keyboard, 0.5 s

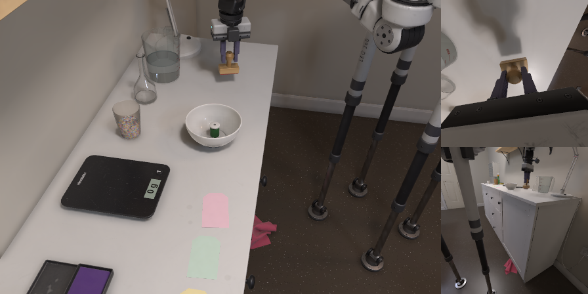R 37 630 1113, 0 100 1, 98 0 20, 28. Camera 1575, 1 67 74, 100 -2 0

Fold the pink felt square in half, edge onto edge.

> a45 r2 s57 q20 x28
